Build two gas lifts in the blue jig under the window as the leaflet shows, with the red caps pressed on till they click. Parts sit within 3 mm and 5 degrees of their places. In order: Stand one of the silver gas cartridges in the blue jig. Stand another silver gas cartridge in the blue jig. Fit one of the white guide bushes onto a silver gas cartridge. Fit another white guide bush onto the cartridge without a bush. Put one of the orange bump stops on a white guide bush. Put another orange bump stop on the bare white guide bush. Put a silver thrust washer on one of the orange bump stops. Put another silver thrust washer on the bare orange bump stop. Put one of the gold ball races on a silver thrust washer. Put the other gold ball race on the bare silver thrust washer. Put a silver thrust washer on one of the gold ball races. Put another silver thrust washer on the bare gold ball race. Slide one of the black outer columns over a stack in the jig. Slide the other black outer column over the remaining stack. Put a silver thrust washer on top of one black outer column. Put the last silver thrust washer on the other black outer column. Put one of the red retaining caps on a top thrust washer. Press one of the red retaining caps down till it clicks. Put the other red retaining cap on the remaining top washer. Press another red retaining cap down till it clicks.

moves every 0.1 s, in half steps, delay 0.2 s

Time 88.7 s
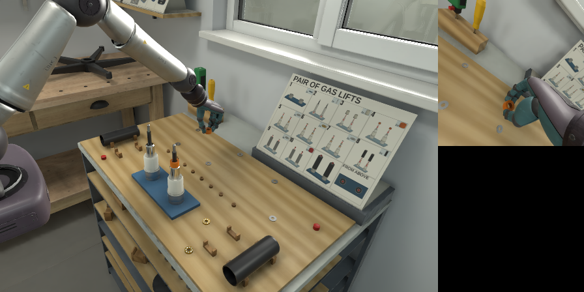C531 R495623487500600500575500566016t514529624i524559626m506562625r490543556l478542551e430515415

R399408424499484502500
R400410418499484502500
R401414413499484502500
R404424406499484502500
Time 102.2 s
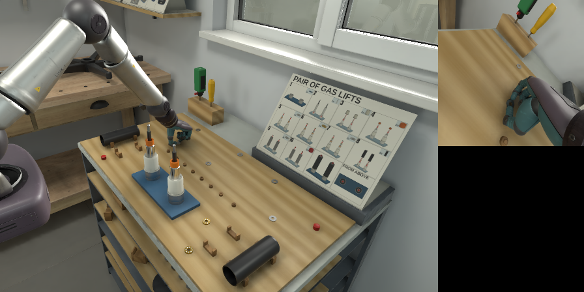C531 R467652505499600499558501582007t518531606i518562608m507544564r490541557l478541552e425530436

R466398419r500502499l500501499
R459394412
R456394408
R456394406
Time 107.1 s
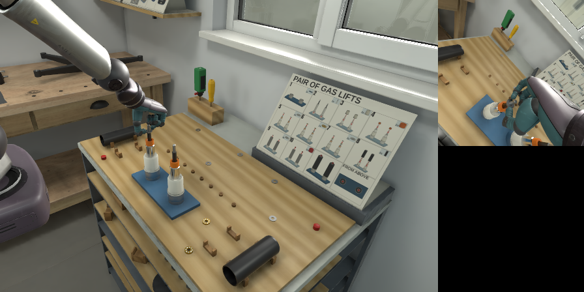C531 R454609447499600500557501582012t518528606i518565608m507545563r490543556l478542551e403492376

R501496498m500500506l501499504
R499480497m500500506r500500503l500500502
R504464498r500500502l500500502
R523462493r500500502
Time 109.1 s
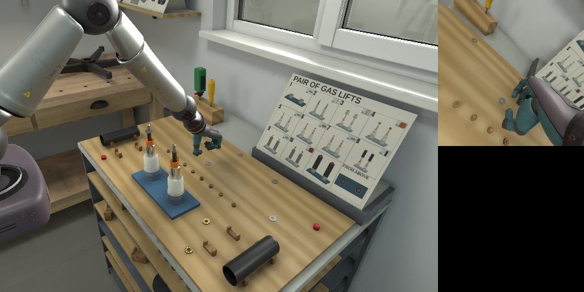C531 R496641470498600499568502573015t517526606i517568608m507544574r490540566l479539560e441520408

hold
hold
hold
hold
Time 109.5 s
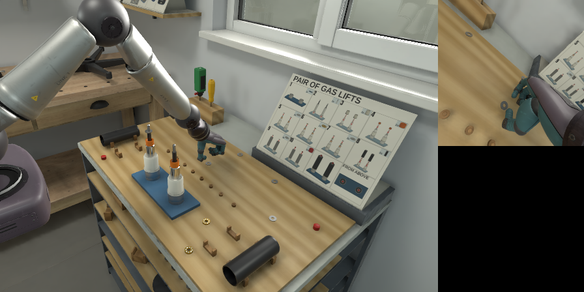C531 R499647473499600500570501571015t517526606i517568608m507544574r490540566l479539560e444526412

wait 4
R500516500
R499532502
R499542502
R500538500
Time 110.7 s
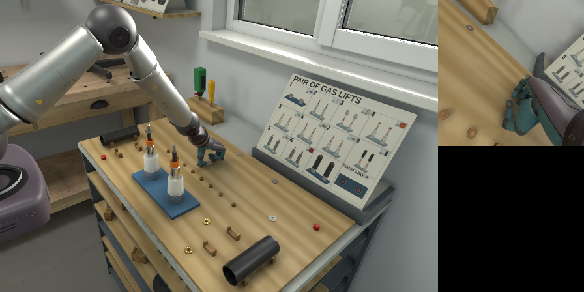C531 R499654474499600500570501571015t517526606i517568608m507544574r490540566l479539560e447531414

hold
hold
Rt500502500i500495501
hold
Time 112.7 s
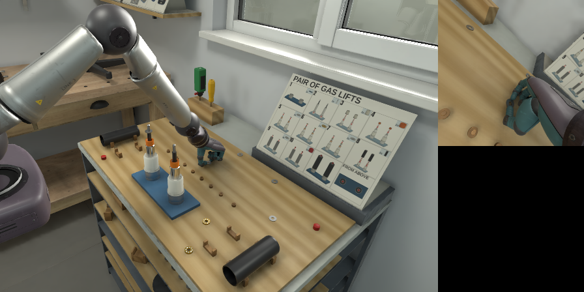C531 R499652473499600500571501571007t517531606i518562608m507544564r490541557l478541552e446529413

R466404441m500499503r499500502
R457394430m500499504r500500502l501499502
R453390425r500500502l501499502
R448388422
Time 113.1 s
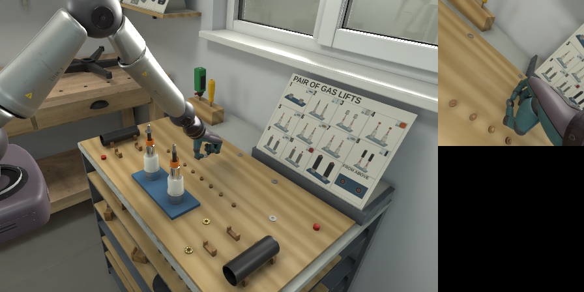C531 R495641467500600500571500571007t518531606i518562608m507544565r490542558l478541553e442521408

R447388419t501502499i501496498
R445390418t501503499m500500499r500500499l500501499
R446392416i501495498m500501498r500500498l500501498
R450394411t500504498r500501497
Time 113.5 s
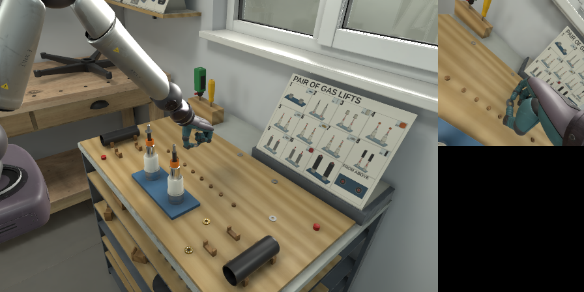C531 R488623455500600500571500571007t518531606i518562608m507544567r490542560l479540554e430506395

R453398406m500501498l500501498
R459410396m500500498r500501498
R465424390m500500498e391468445
R479452392
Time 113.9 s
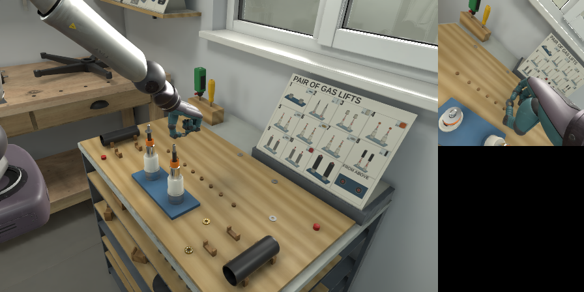C531 R479605439500600500571500571007t518531607i518562608m507545564r490543557l478542552e409494378

R489476401
R499502423
R502516449t500503498
R501516472t500502499i500497499m500500501r500500501
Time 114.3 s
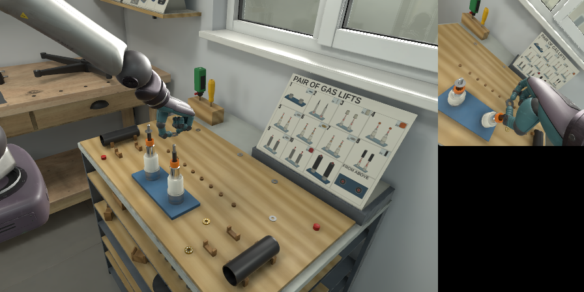C531 R476599425500600500571500571007t518531607i518562608m507545563r490543556l478542551e399492373

Rt500501499m500499503r500499502l501499502
Rr500499503
Rm500500503l501499502
hold
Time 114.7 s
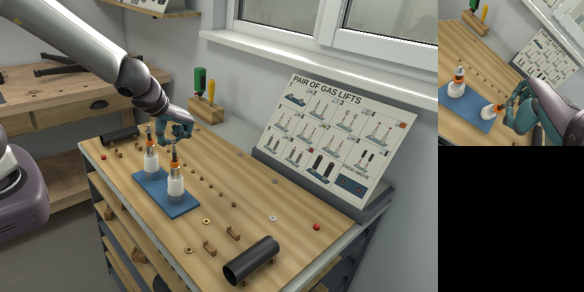C531 R477601420499600500570501571007t518531607i518562608m507544565r490542558l479541552e399492372

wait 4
R501502498
R501504498
R501508498
R501510498
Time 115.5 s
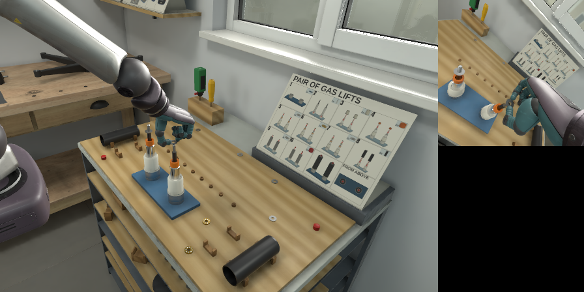C531 R477601420499600500571501571007t518531607i518562608m507544567r490542559l479541554e399492371

R500514500
R500514500
R498514499
R498512499
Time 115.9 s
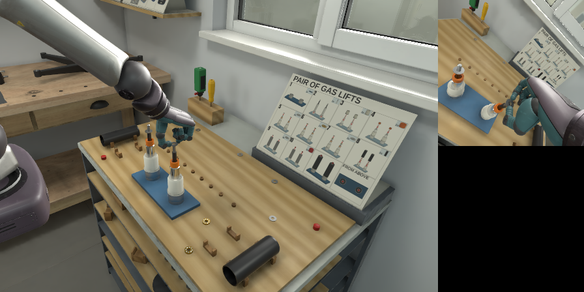C531 R477603420499600500571501571007t518531607i518562608m507544567r490542559l479541554e401492371

R499512497
R498512499
R498514499
R498514499
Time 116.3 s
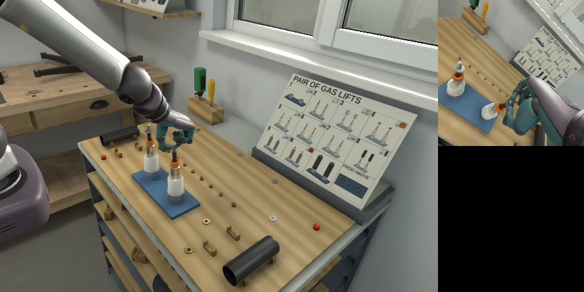C531 R477605420499600500571501571007t518531607i518562608m507544567r490542559l479541554e403492370

R498514499
R499512497
R498510499
hold
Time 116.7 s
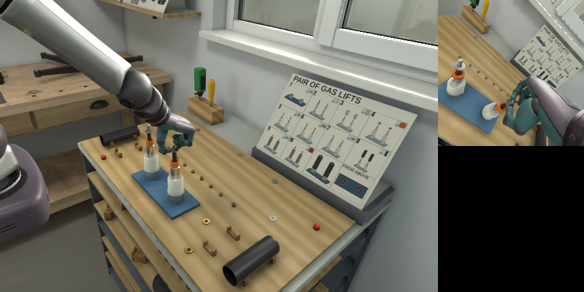C531 R477607420499600500571501571007t518531607i518562608m507544567r490542559l479541554e405493370

hold
hold
Rr500500501l500500501
Rt500501500i500499500r500500501l500500501
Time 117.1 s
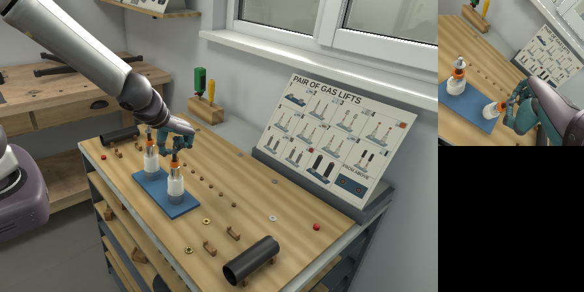C531 R477609420499600500571501571007t518531607i518562608m507544567r490542559l479541554e406493369

Rt500499500i500501500r500500499l500500499
Rt500496501i500503500r500500499l500500499
Rt500496500i500505500
R501498498
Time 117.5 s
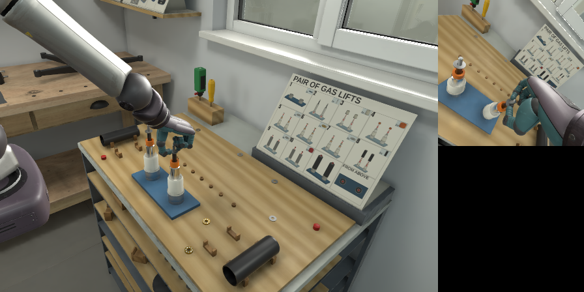C531 R477609420499600500571501571008t518530607i518562608m507544567r490542560l478541554e407493369

Rm500499503r500499503l501499502
Rm500499505r500499505l501499504
Rm500499505l500499504
Rt499501500m500500504r500499503l500499503
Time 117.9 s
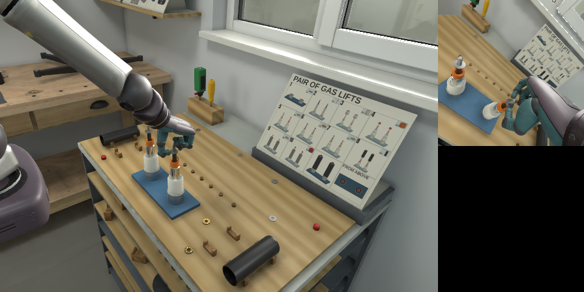C531 R477609420499600500571501571014t518527607i518567608m507544569r490541561l479540555e407493369

R498496499r500500502l500500502
R498480499
R500462496500502500500
R508456484501510498500r500500501
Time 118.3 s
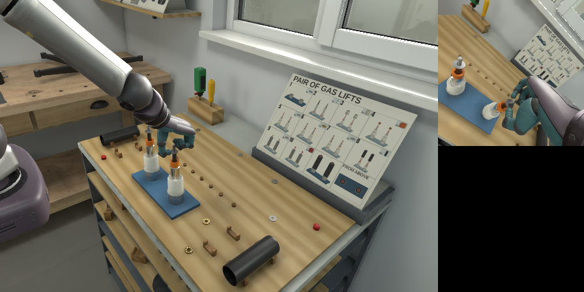C531 R477609420499600500571501571013t517527607i518567608m507543574r490540565l479539559e407493369

R519466470501520498500t500498500i499502500
R532494454500532500500
R541522443500542500500
R542542437500548500500
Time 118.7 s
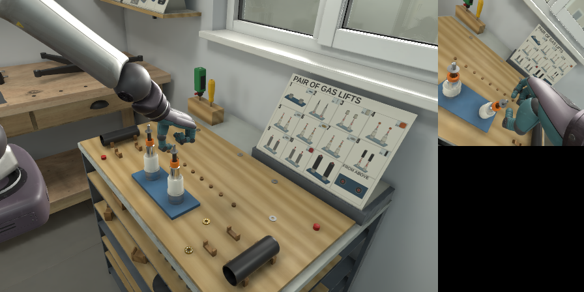C531 R479603417500600500575500566014t517527607i517568608m507543574r490540566l479539559e401492371

R541554436500550500500
R535560437498550499500
R531564437498550499500
R524566437498550499500
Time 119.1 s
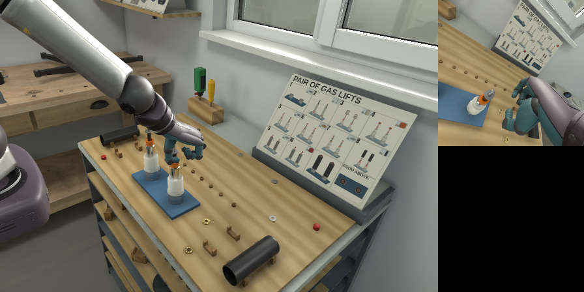C531 R486609408499600501589500545015t517526607i517569608m507543574r490540566l479539559e405493372

R516568434498550499500
R508568434498550499500
R502570433498550499500
R499570435498550499500
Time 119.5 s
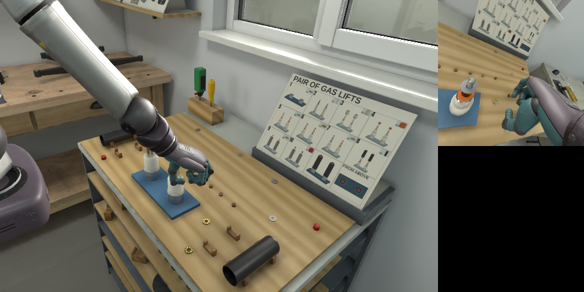C531 R489620398499600500598501519015t517526607i517569608m507543574r490540566l479539559e413495376

R497570434498550499500
R497570434498550499500
R497570434500550500500
R496570438500548500500
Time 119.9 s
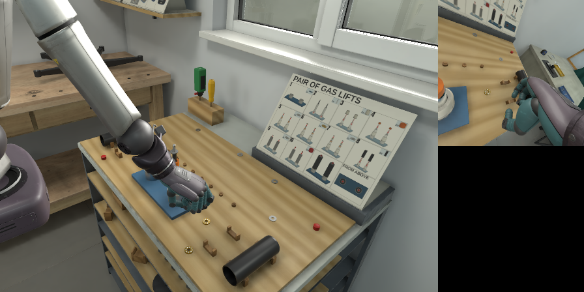C531 R490631388500600500600500492015t517526607i517569608m507543574r490540566l479539559e423499378

R498568444500546500500
R498560458498536499500
R499548471498526499500
R500532486
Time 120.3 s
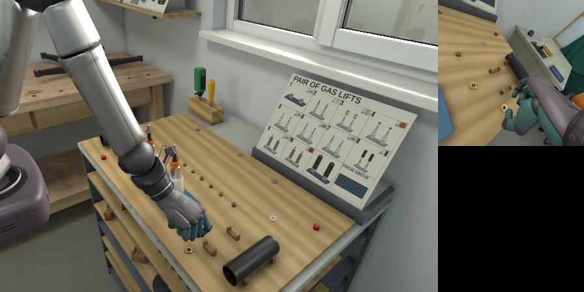C531 R490642379500600501594501466015t517526607i517569608m507543574r490540566l479539559e434506379

hold
hold
hold
hold
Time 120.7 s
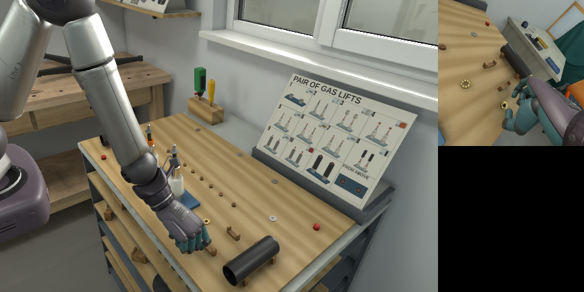C531 R490647376500600500591500459015t517526607i517569608m507543574r490540566l479539559e440511380

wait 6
R497498501
hold
hold
hold
R498516499502502501500e516514486
R498532499e530526483
R498542499e538534481
R500538500e534532488
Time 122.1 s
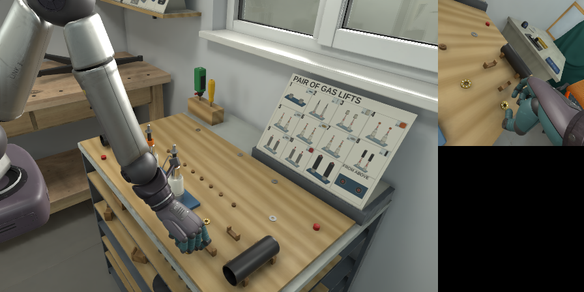C531 R490647376500600500591500459015t517526607i517569608m507543574r490540566l479539559e441511380

R498524499e524522492
R498512499e512512496
R498504499501500498500e506504499
Rt501505500i501495500e501502498
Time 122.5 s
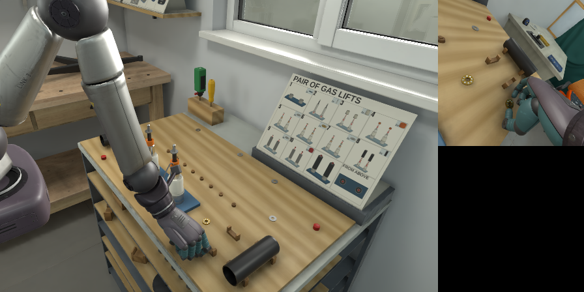C531 R490654376499600500591501458015t517526607i517569608m507543574r490540566l479539559e447516378

hold
Ri500495500
Ri501495500
Ri501495500
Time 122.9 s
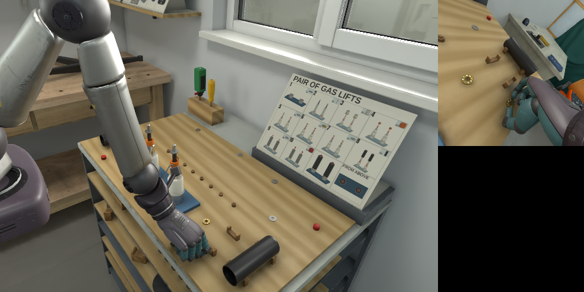C531 R490654376500600501591500458009t518530607i518565608m507543574r490540566l479539559e447516377

Rt499499500i500499500
Rt500500499i500499499m500500499r500500499
Rt500502498i500498498m500500497r500500497l500500498
hold
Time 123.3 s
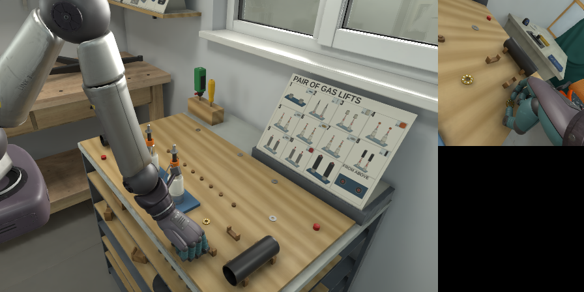C531 R490654376500600501591500458008t518530607i518562608m507543574r490540566l479539559e447516377

Rt500504499i500496499m500500497r500500497l501500497
Ri501495499m500500497r500500497
Rm500500497l501501498
Rt500504498i501495498m500500497r500500497l500500498
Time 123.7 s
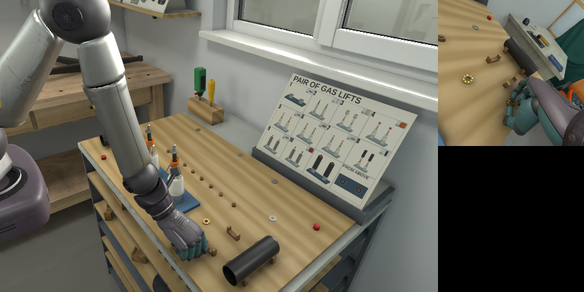C531 R490654377500600501591501458007t518531606i518562607m507544571r490540563l479539557e447516377

Rm500500497l500500498
Rm500500497r500500497l500500498
R498498499
R498490499m500501497r499501498l500501498
